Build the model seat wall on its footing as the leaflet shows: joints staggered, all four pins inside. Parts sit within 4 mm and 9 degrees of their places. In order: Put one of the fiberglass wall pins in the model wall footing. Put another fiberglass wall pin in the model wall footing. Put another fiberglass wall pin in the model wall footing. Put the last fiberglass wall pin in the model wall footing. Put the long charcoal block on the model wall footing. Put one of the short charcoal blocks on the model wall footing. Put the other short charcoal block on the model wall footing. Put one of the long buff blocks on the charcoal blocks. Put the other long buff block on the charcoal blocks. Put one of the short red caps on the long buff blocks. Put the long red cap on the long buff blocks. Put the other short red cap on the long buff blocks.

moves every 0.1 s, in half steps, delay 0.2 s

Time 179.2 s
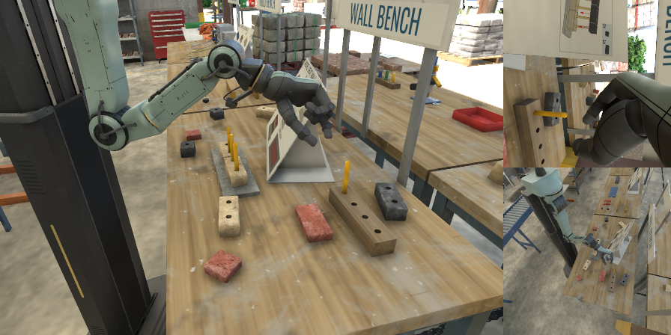C531 R537580414549569446578493562015t519532649i521580650m508552589r487548580e412579437

R545522519495484494500
R524512514498490496500
R509504508
hold
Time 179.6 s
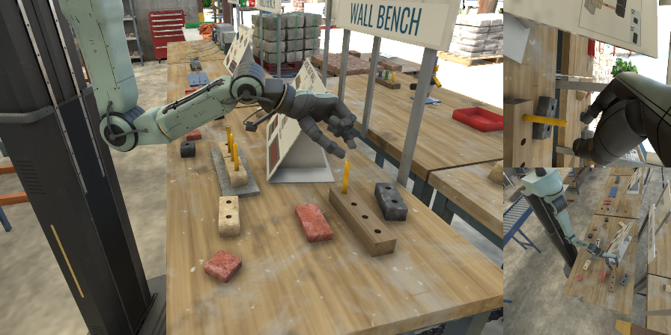C531 R551587415561562451567493574015t519532649i521580650m508552589r487548580e419579436

hold
hold
R500504500
R500518500
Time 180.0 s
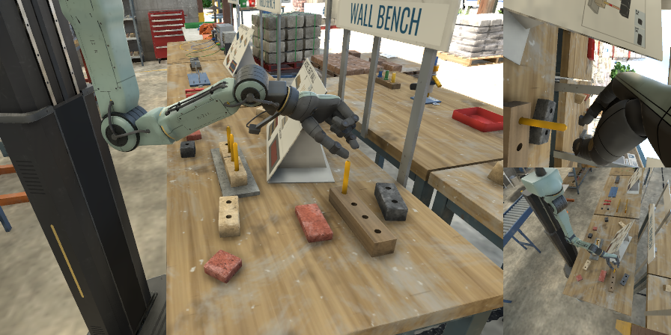C531 R552588416563562453565492576015t519532649i521580650m508552589r487548580e419579436

R502536501498500499500t500501500i500499500
R502548501
R500550500t500502500i500497500
R500546500t500505500i500494500
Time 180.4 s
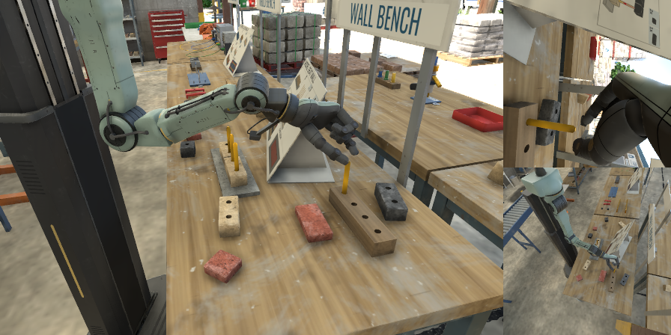C531 R552593416563561452565492576014t520533649i521580650m508552589r487548580e418579436

R500538500i501494500
R500522500t500504500i501494500
Rt500504500i501494500
Rt499504500i500494500
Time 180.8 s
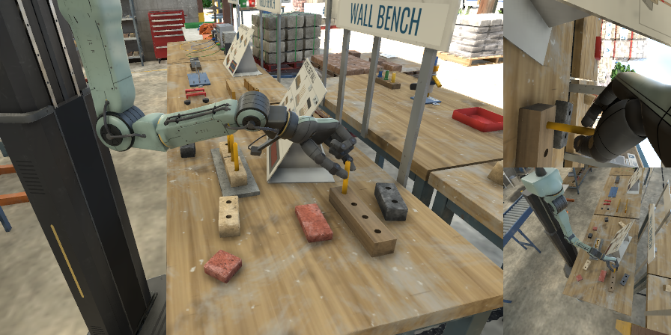C531 R552602416563561452565492576007t520537649i521574651m508552589r487548580e416579436

Rt499504500i500494500
Rt500502500i500495500
Rt501504499i501495498m500500499r500500499
Rm500500497r500500497
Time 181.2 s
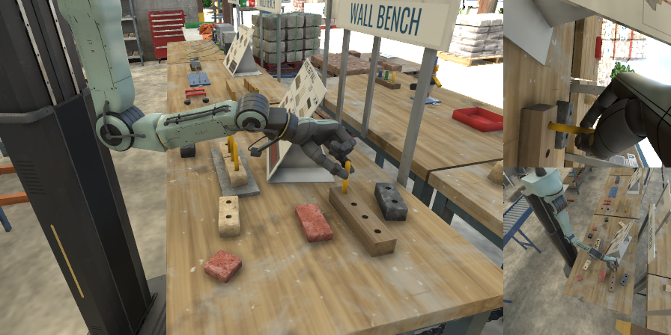C531 R552603416563561452565492576001t519540649i521568651m508552589r487548580e416579436

Rm500500496r500500496
Rm500500496r500500496
Rm500500497r500501497
R500496500
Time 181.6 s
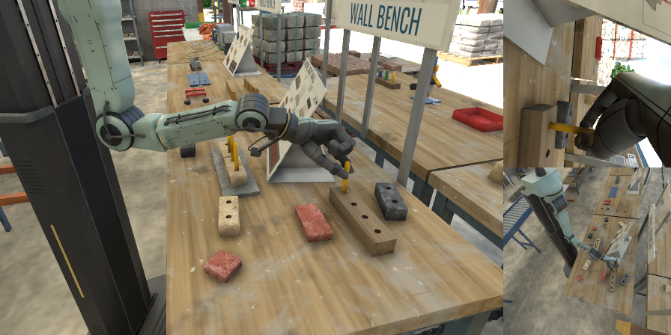C531 R552603416563561452565492576000t519541649i522567650m508552586r487549576e416579436

R500480500
R500460500m500500498r500500499
R498444499
R495436494
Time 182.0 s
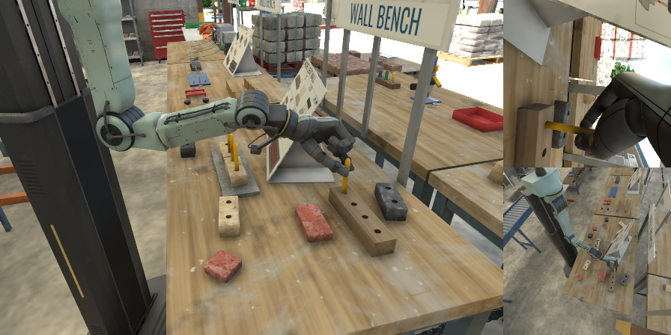C531 R552600416563561452565492576000t520541649i522567650m508552584r487550574e416579436

R482440480500506500500
R468450469500512500500
R459460479500518500500
R453464502500522500500
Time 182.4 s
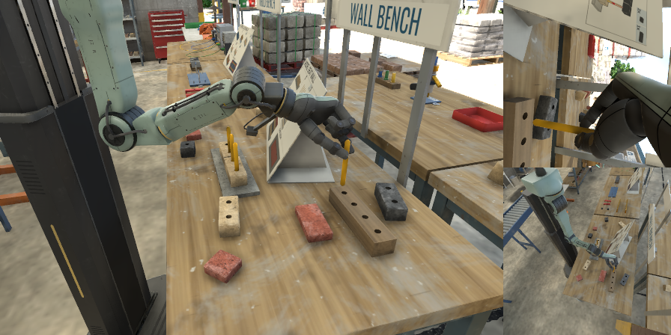C531 R549587413562561450567492574000t520541649i522567650m508552582r487549573e418579436

R451466529500524500500
R451466547500524500500
R454468553500524500500
R455468552500524500500
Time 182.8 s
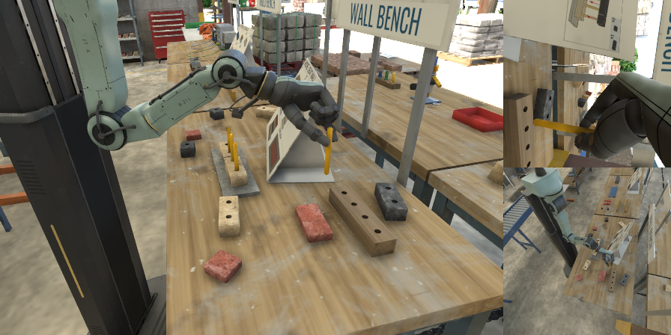C531 R539579415553561441578492562000t520540649i522567650m508552582r487549573e410579437

R457468548500522500500
R458470547500522500500
R460472548500520500500
R459472549500520500500
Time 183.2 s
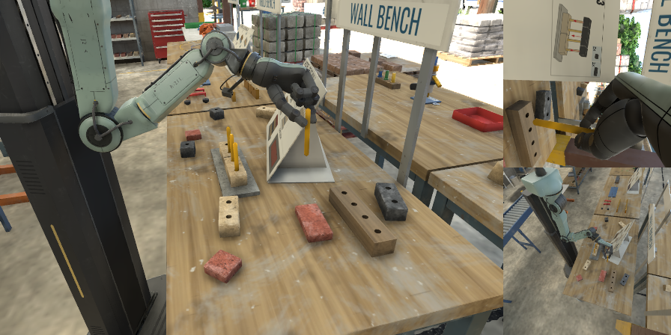C531 R528572426542561433588491547000t520540649i522567650m508552582r487549573e406578434

R458478554500518500500
R458486561499514502500
R456494567499510502500
R457506577500502500500
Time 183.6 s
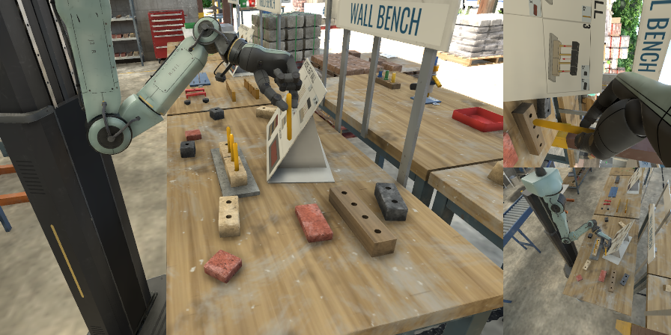C531 R519566437533561428593490535000t520540649i522567650m508552582r487549573e409579431

R457518584499494502500
R454530585501488503500
R450536580501484503500
R447538570501480503500
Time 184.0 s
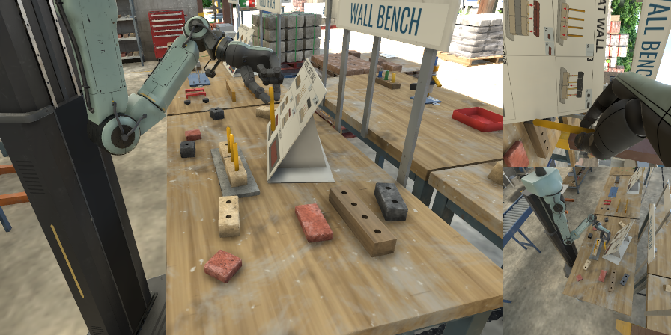C531 R509568454534560428593489535000t520540649i522567650m508552582r487549573e413579429

R444538561501478503500
R439540550501476503500
R436540544501474503500
R436540541501472503500
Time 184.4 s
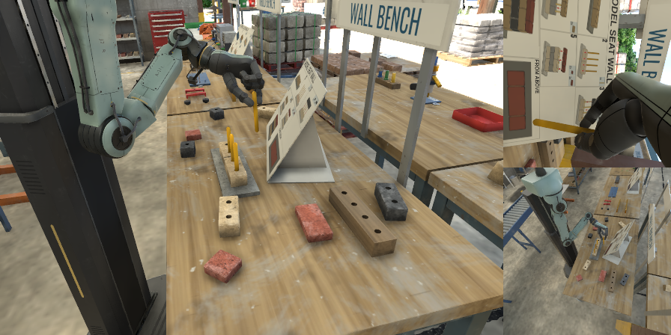C531 R497575470544560434587489549000t520540649i522567650m508552582r487549573e412578422

R436540541501472503500
R434540540499472502500
R438540537499472502500
R451534529501478503500
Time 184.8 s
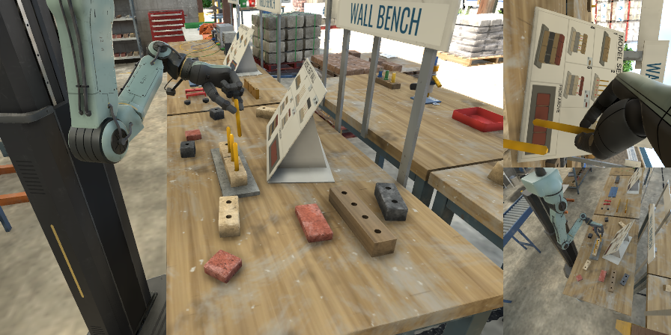C531 R483583479557560444575489565000t520540649i522567650m508552582r487549573e413576410

R466524521501486503500
R482514512501492503500
hold
hold
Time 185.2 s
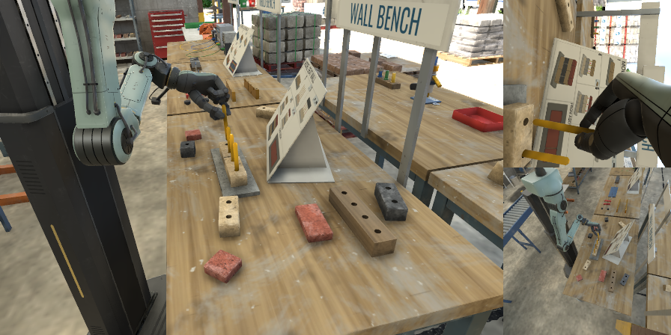C531 R474589485565560453565489575000t520540649i522567650m508552582r487549573e419574404

R500500500499500502500
hold
hold
R501508496
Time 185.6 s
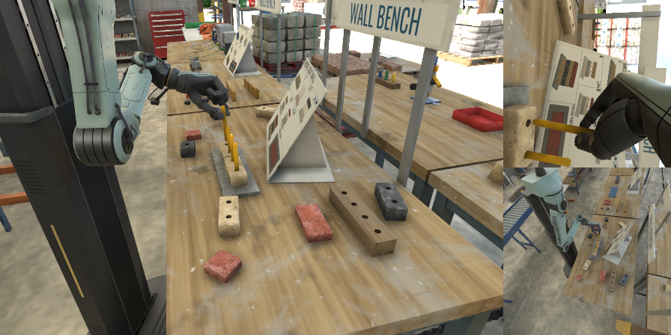C531 R474589485564561454565489576000t520540649i522567650m508552582r487549573e419574404

R500514493
R502520494
R501520498
R500514500
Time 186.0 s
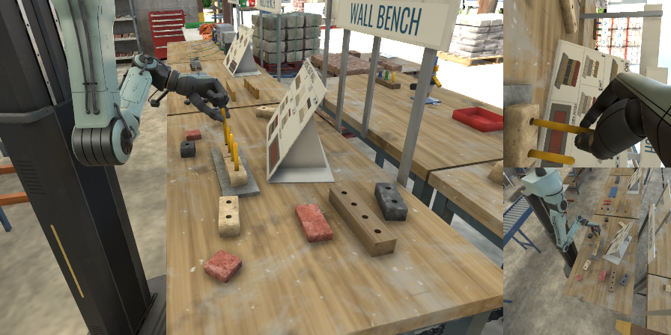C531 R474591485564561454565489576000t520540649i522567650m508552582r487549573e419574402

hold
hold
hold
R501514503497500501500
R501530506494500501500
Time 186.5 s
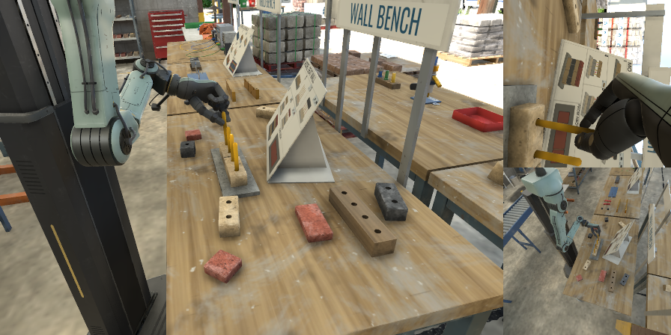C531 R474594485564561453565490576000t520540649i522567650m508552582r487549573e419573402

R500534507493500500500
R500530507494500501500
R501518503
hold
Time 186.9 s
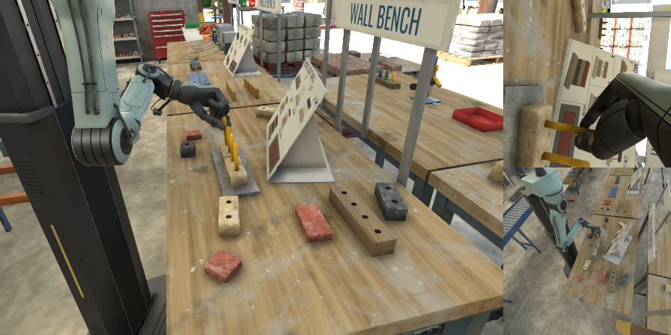C531 R474599485564559451565492576000t520540649i522567650m508552582r487549573e419574403

hold
hold
Ri500498499
R499502502t500501500i500499500
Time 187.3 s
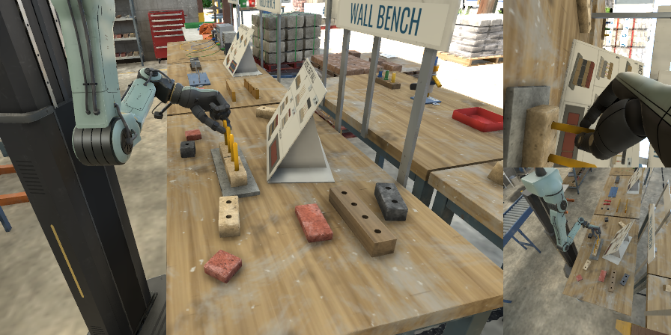C531 R474601486564559451565494576000t520540649i522567650m508552582r487549573e419574404

Rt500499500i500501500
R500500500498500499500
Rt500499500
R500498500t500501500
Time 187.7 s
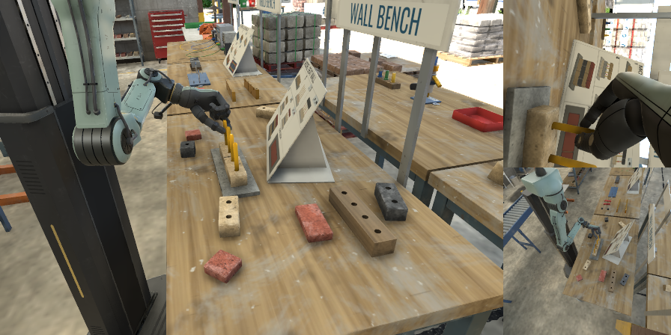C531 R474601486564559451565493576001t519540649i522569651m508552582r487549573e419574404

R500480500t500498500i500502500
R500460500t500495500i499506500m500500501r500500501
R500440500t500492500i498510500m500500503r500499503
R500430500t501495500m500499504r500499505
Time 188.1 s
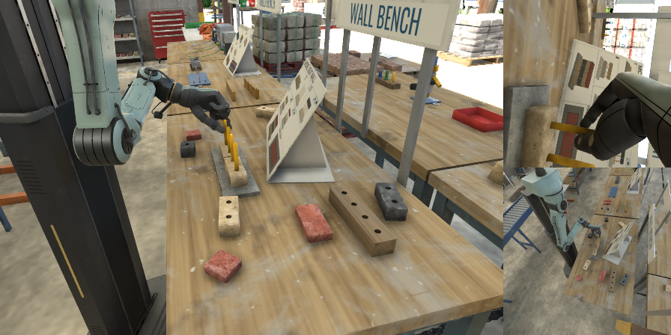C531 R474599486564559450565494576003t519539649i522569650m508552582r487549573e419574404

R500438500500500500500t500498500m500499504
R500458500i500502500m500500503r500500503
R502478501t500501500m500501502
Rm500501502
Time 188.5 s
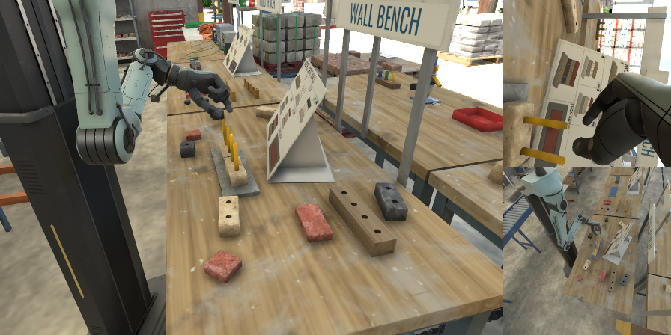C531 R474586486564559451565494576013t520532649i520578650m508552586r487548578e419575407

Rr500500501
hold
hold
Rt500495501i500507501m500500505r500500501
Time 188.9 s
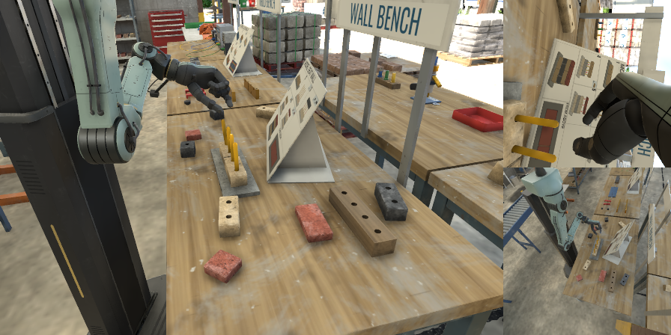C531 R474583486564559450565494576014t519533649i521580650m508552589r487548580e419575408

Rt500481502i500519502m499502523r499498515
Rt500466501i502530501m497526549r498509543
Rt500465498i503535497m496564551r497553561
Rt500473496i506524497m499560532r498572545
Ri505513498m500539508
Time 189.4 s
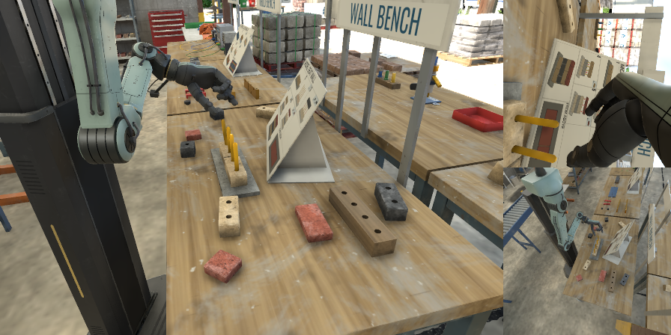C531 R474583486564559450565494576060t519507651i522606652m506567631r486551614e419575408

Rm501519500r501526500
Ri501501500r500513499
Rm500505500
hold
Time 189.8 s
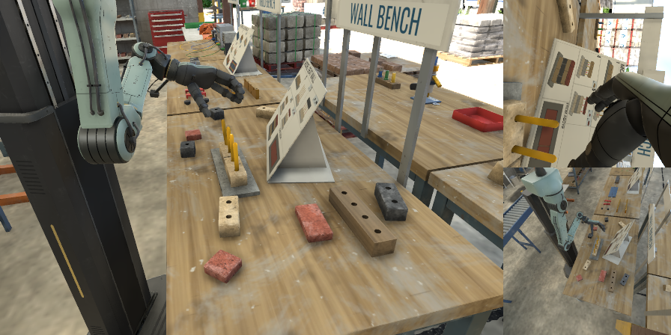C531 R474583486564559450565494576115t519487647i527624649m505623650r484620646e419575408

R503498499t500506501i500498500m500498500r500499500
R518488495503506502500t500509501i500495501m500495500r500494500
R536478493504512505500t500511501i500492501m500492500r500491500
R552466492505516506500t500511500i500491500m500490500r500490500
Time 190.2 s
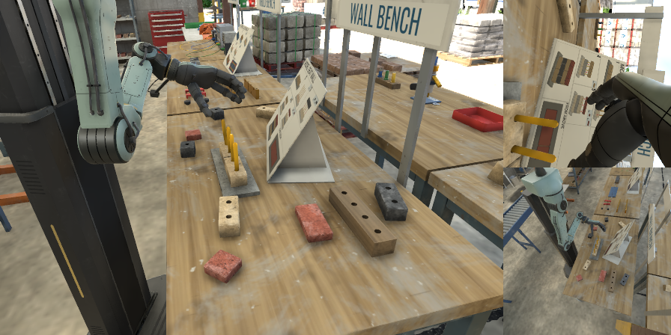C531 R475583486564559450565494576114t519491648i527623650m505624650r484625646e419575408

R563460490509518508500t500511500i500490500m500490500r500490500
R571456488509520508500t500510500i500491500m500490500r500490500
R577452487509522508500i500490500m500489500r500490500
R580450487512522508500t500506500i500490500m500489500r500491500
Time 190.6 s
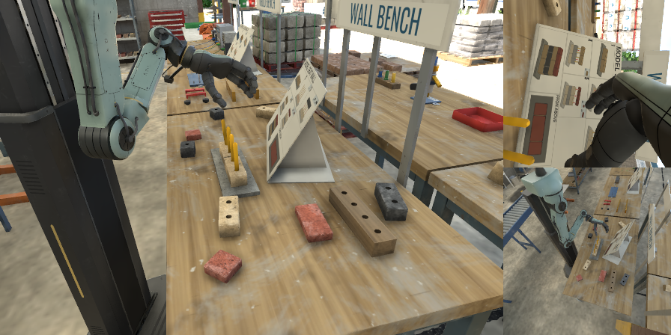C531 R487576483553566446575494566087t520505649i527611650m505612650r484611646e415578417

R585446486512524508500t500511500i500497500m500499500r500497500
R589444483512526508500t500499500m500499500
R593442484513526506500t500499500i500499500m500498500r500498500
R596444484511524505500t501511499i500491499m500494499
